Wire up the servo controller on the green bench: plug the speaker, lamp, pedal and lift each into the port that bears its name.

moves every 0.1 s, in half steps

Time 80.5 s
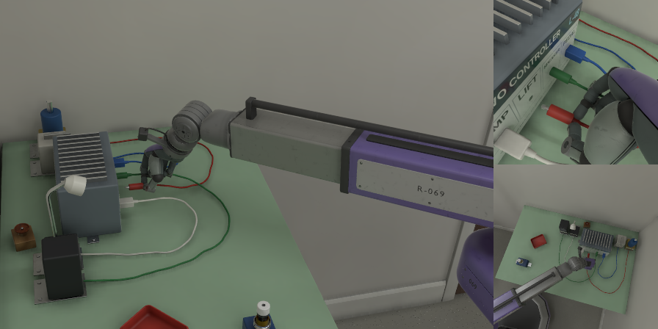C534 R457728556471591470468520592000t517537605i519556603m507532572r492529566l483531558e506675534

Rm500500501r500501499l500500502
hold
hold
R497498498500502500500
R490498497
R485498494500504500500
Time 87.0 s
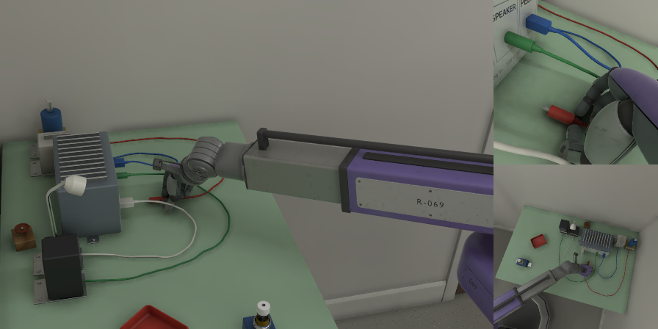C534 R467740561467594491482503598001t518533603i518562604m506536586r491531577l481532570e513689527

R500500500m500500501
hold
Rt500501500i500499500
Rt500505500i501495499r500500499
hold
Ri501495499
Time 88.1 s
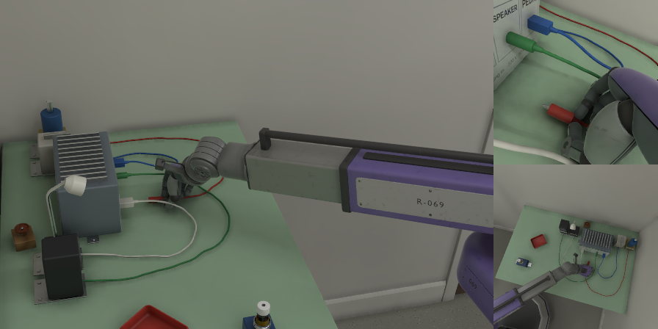C534 R466741561466593490481504598000t517537604i519556603m506535584r492531576l482532568e514689528

Rt501507497i501494497m500498496r500499496l502500496
Rt501507496m500498496r500499496l502500496
Rm500499496r500499496l501499496
R501500498t501508495i502494496m500499496r500499496l501499496
Rm500499496r500499496l500499496
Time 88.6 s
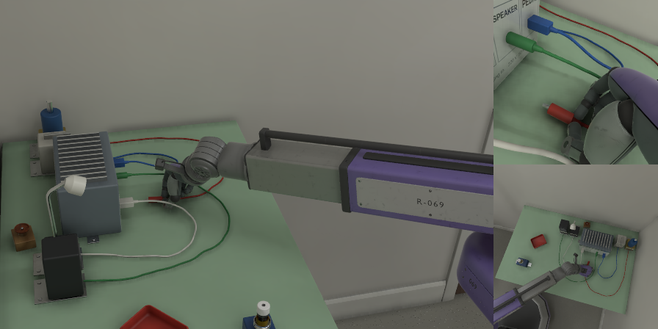C534 R466741561466593490481504598000t518537605i520555603m507533578r492529571l484531562e514689528

Ri501493496m500499496r500499496
Rt501507496m500499496r500499496l500500498
Rm500500496r500500496l500501498
Rt501508496
Rt501506496i501495497m500500499r500500499l500500501
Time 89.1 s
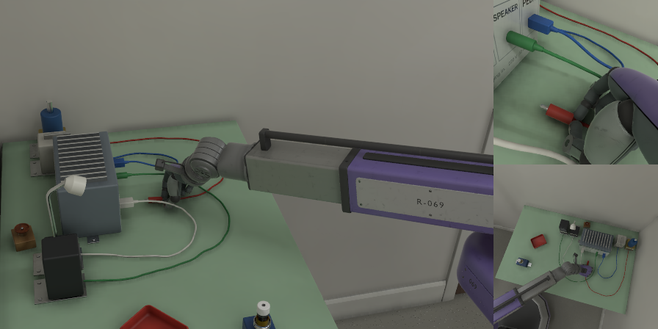C534 R466741561466593490481504598000t517539604i520554602m507532572r492528566l483531557e514689528

R502498501496498500500t501502499i500500499m500500505r500500503l500501504
Rt501497501i499506501m500503510r499502510l499501508
Rt501495501i499507502m500502508r499502508l500501508
Rt500503499i500496499m500503509r499502507l500501509
Rt500508497i501491497m500501502r500501500l501500503
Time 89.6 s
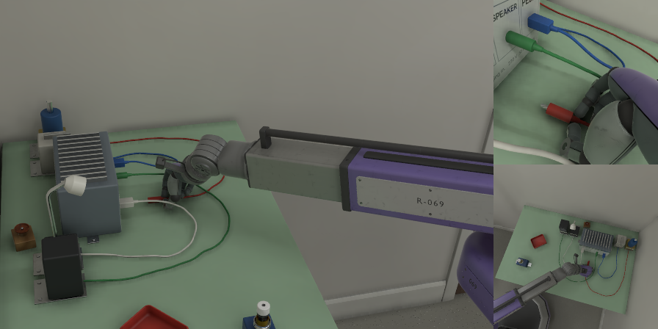C534 R467741561466593488480506598000t518538604i519556603m507535584r491530576l482532567e514689529

R503500499t501511495i502489495m500499497r500499496l501499497
Rt500501499i500499499m499501502r500501501l500500503
Rt501503498i501498498m500501501r500501500l500500502
Rt500503498m500500498r500500497l500500499
Rm500498496r500499496l501499497
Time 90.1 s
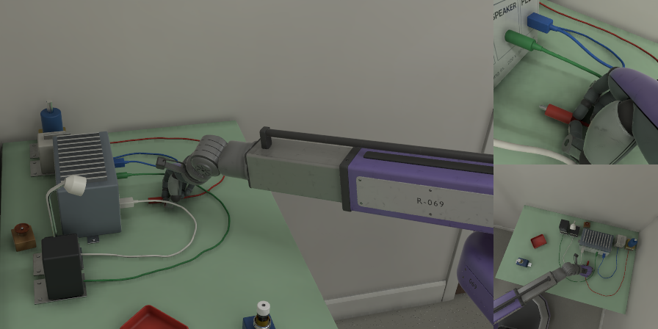C534 R467741561466593488480506598000t518539604i520555602m507535583r491531575l482531567e515689529

Ri500497499m500498496r500499496l501499496
Rm500499496r500499496l501500497
hold
Rm500499496r500499496l501501498
hold
R500494500m500500497r500500496
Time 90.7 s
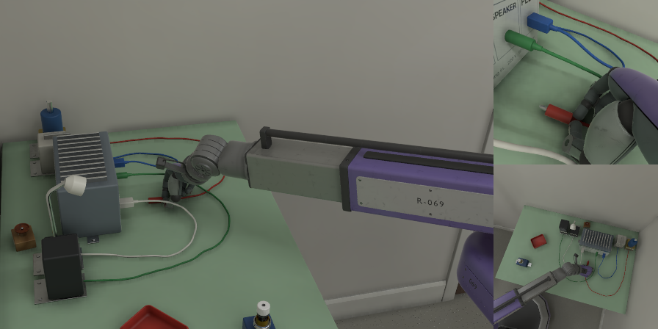C534 R467741561466593488480506598000t517539604i519555603m507533576r492529569l483531561e515689529

R498488499
R496478495
R492470493498500499500
R487464490494500499500
R481464489488498497500
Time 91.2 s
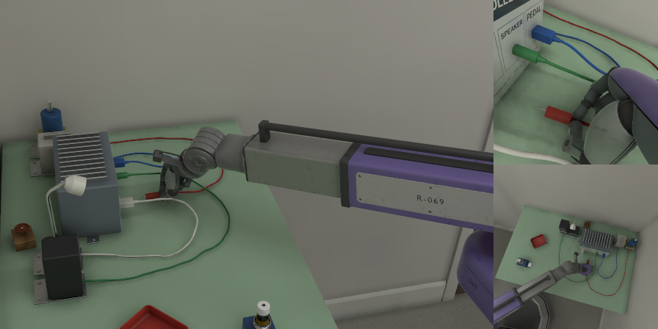C534 R465736560466593486481507598000t517539604i519555603m507533574r492529568l483531560e513684529

R475466488486496496500
R471470486486496496500t501504498i501496498r500500497
R471476486489498496500i501497498
R472484488490498497500
R477490491
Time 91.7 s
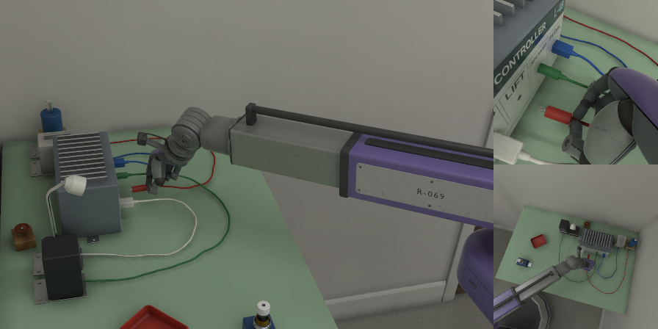C534 R458729556470592476479518596000t518539604i520555603m507533574r492529567l483531560e505677531

R485494494
R493498496
R498498499
hold
hold
R495498497498502508500
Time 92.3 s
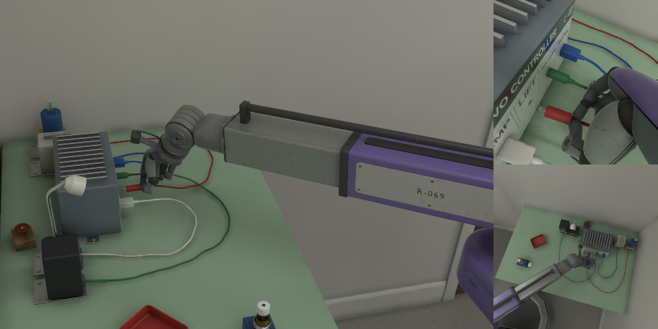C534 R456729556470592475478519596000t518539604i520555603m507533574r492529567l483531560e503676531

R489498496496504514500
R486498496
R490498497499500506500
R493498496499500502500
R495498497
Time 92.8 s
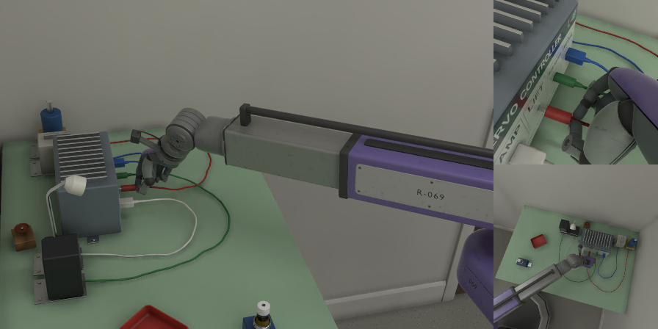C534 R453729555464589473479520596000t518539604i520555603m507533574r492529567l483531560e503677531

hold
hold
Rt501505498i500496498l501500500
Rm500500499r500500497
Rm500500498r500500496l500500499
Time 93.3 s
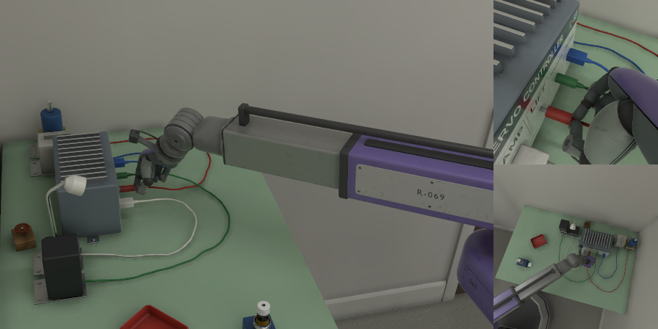C534 R453729555464589473479520596000t517539604i519555603m507533574r492529567l483531559e503677531

Rt501504498i501497498
R498500499m500499500r499500498l500500501
R497500498m500500501r499500500
hold
R496498495t501505497i500496498m500500499r500500498l501500501
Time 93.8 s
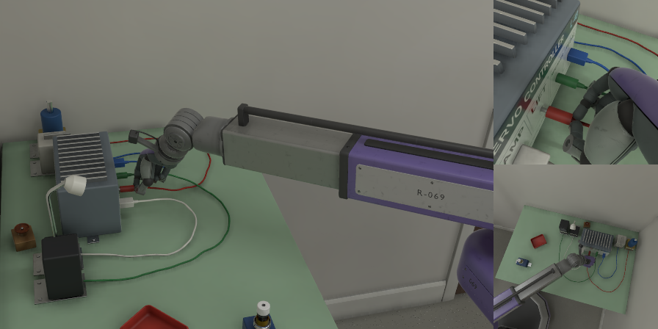C534 R452729555464589473479520596000t517539604i520554602m507533573r492529566l483531559e502677531

R496498495t501506497i500495498l501500500
R496498495500502500500t502507496i501494497m500500498r500500497l501500499
Rt502505497i501496498
Rt502506496i501495497m500500501r500500499l501500501
Rt502507496m500500501
Rt502508495i501494496
R497498498i501493496m500500499
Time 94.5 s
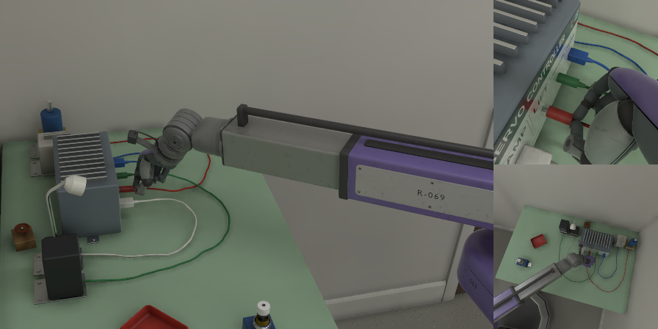C534 R452729554463589474480520596000t516539604i520554602m507533572r492529565l483531558e502677530

R495498497
Rt502509495m500500498r499500498l501500500
R493496496
R492496498
R490498497
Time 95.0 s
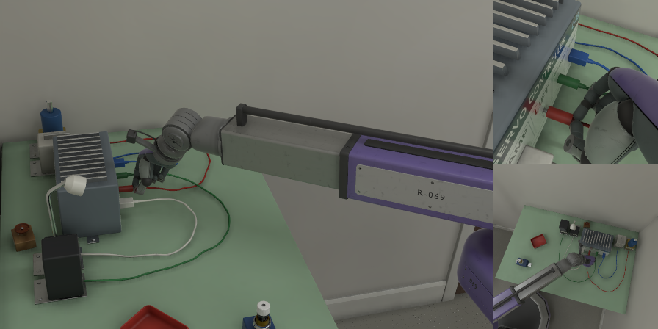C534 R452729554463589474480520596000t516539604i520554602m507533570r492529565l483531557e501677530

R490500494
R490500494502502501500
R490498494
R490498494500500500500
hold
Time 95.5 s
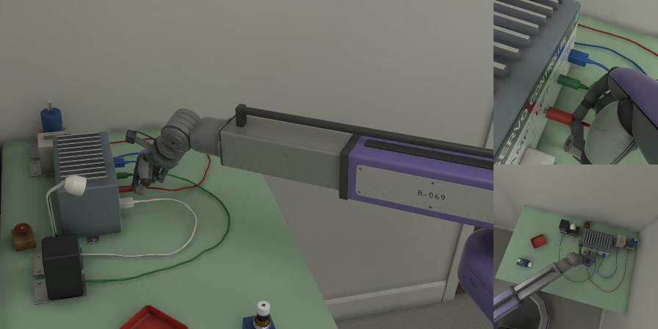C534 R451729554463589474481520596000t516540604i520554602m507533570r492529564l483531557e501677530

hold
R488500493
hold
R486498492
R486498492
R486500492
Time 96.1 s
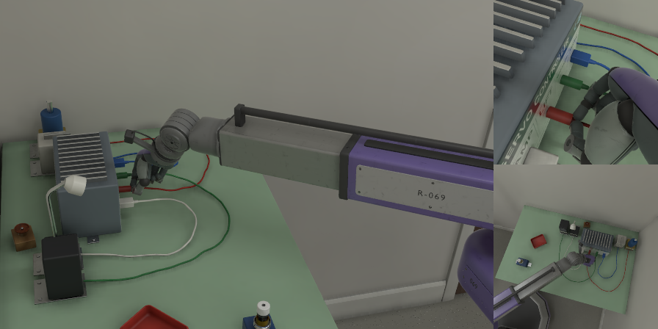C534 R450729554463589474481520596000t516540604i520554602m507533570r492529564l483531557e500677530

R490500494
R490500494500500500500
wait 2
R497500498l501500500
R503498502t502504497i501497498m500500503r500500502l500500502
R507498504t501497500i499504501m500501506r500501507l500501508
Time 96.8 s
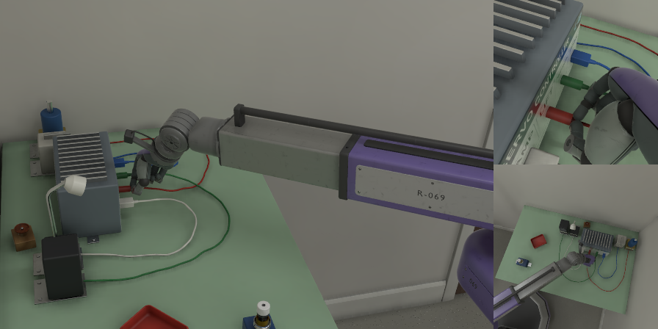C534 R450729554462589474481520596000t516539604i520554602m507533571r492529565l483531557e501677530

R506498506t501492500i498510503m499503514r500500509l500501509
Rt500491501i498511503r499502510l500501510
hold
Rt501498500i500502500m500501504r500501503
Rr500501501l500501502
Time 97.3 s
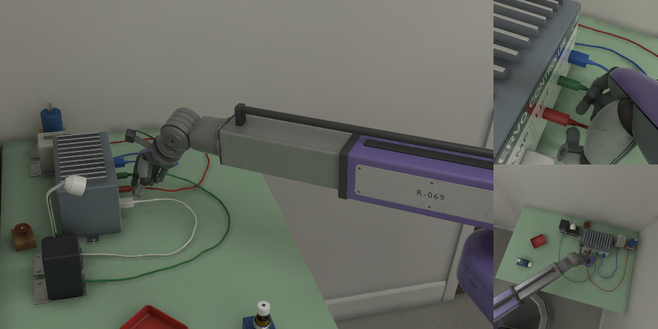C534 R451729555463589474481520596004t518531604i518565605m506536586r492531578l482532569e501677530

hold
R504492500t499497499i499503500
R506480501t499493501i499506500
R514462499503498502500
R529444498505492503500t500497500
R551438493509484508500
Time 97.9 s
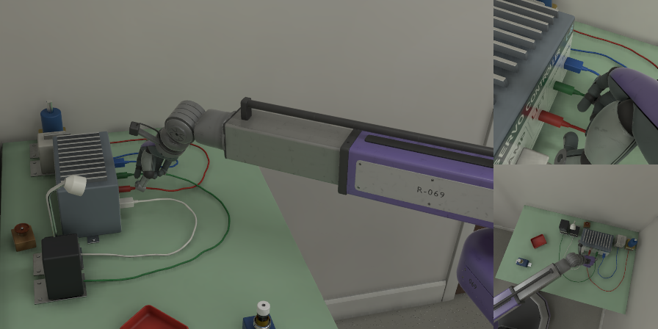C534 R454722555463589475479518596013t517525605i517570605m506536586r491532578l482532570e505672530

R571440481514476513500
R584454468517474515500
R583468461516474516500
R570482464512478512500
R548490473509482508500
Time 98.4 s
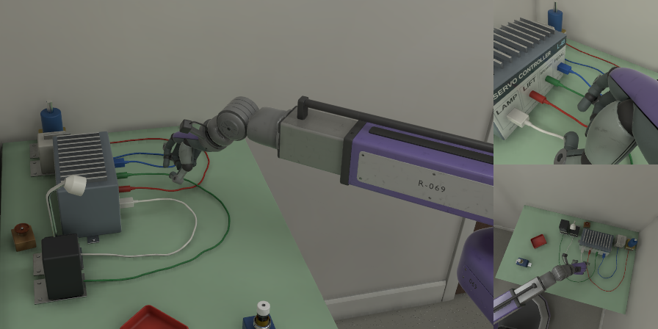C534 R472712548458588478458503591013t517525604i517571605m506536586r491532578l482532570e530668523

R529494482504490505500
hold
hold
R500500500500500500500
hold
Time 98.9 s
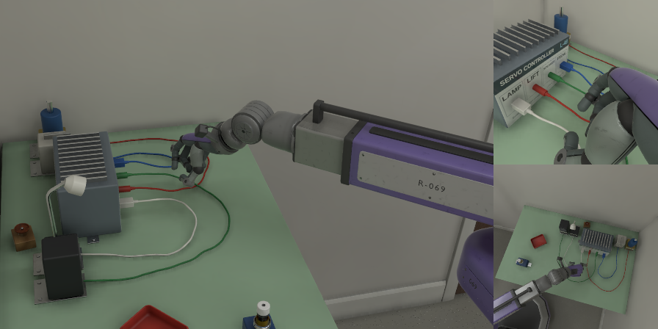C534 R475712546457587478454500589013t517525604i517571605m506536586r491532578l482532570e535668521

hold
hold
hold
hold
hold
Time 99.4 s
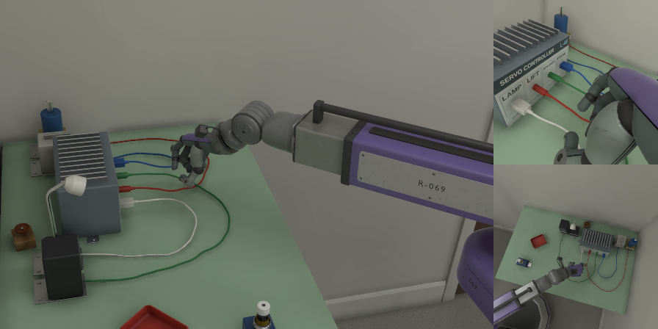C534 R475712546457587478454500589013t517525604i517571605m506536586r491532578l482532570e535668521

done
